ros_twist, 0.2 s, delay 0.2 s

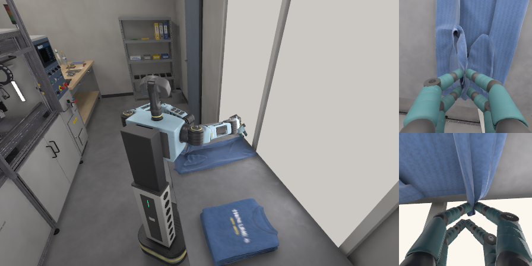R 669 -442 893, 35 -39 -85, 79 61 5, 2, tips 18 4 129, 19 22 130, -19 4 132, -19 -5 132. L 301 -102 963, 8 -5 -100, -68 -73 -2, 0, tips 18 6 132, 19 -9 131, -19 -10 132, -19 6 132. Base. Camera -709 -578 1810, 77 31 -56, 38 -92 1

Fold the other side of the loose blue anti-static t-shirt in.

right_twist: {linear: {x: -0.018, y: -0.015, z: -0.022}, angular: {x: 0.07, y: 0.00, z: 0.00}}
right_gripper: {position: 0.000}
right_thumb: {thumb_x: 0.000, thumb_y: 0.000, thumb_z: 0.000}
right_index: {index_x: 0.000, index_y: 0.000, index_z: 0.000}
right_middle: {middle_x: 0.000, middle_y: 0.000, middle_z: 0.000}
right_ring: {ring_x: 0.000, ring_y: 0.000, ring_z: 0.000}
left_twist: {linear: {x: -0.040, y: -0.031, z: -0.056}, angular: {x: -0.01, y: -0.10, z: 0.09}}
left_gripper: {position: 0.000}
left_thumb: {thumb_x: 0.000, thumb_y: 0.000, thumb_z: 0.000}
left_index: {index_x: 0.000, index_y: 0.000, index_z: 0.000}
left_middle: {middle_x: 0.000, middle_y: 0.000, middle_z: 0.000}
left_ring: {ring_x: 0.000, ring_y: 0.000, ring_z: 0.000}
cmd_vel: {linear: {x: 0.000, y: 0.000}, angular: {z: 0.00}}
